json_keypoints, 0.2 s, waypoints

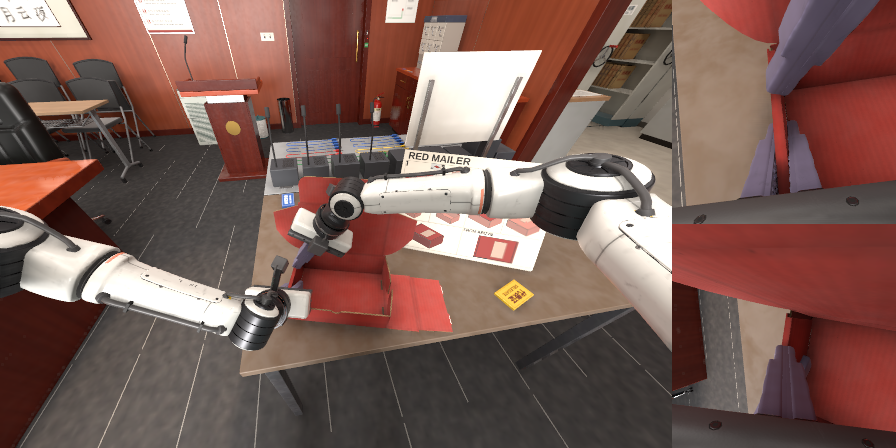R 516 65 90, 17 46 -87, -15 -86 -48, 0. L 492 77 21, 70 -12 -71, -17 -99 0, 10. Base. Head -4 42. Camera 149 -7 549, 74 -5 -67, -7 -100 0
{"right": {"points": [496.2, 9.8, 194.6, 517.6, 73.3, 94.6, 514.7, 56.1, 85.0]}, "left": {"points": [408.6, 91.2, 106.4, 489.5, 62.1, 21.4, 494.6, 91.3, 21.4]}, "base": [0.0, 0.0, 0.000], "head": [-0.071, 0.739]}

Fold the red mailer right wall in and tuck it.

{"right": {"points": [496.6, 9.7, 187.9, 517.4, 68.5, 84.9, 514.3, 50.9, 76.1]}, "left": {"points": [407.5, 91.4, 101.6, 489.2, 67.0, 16.6, 492.6, 86.7, 16.5]}}
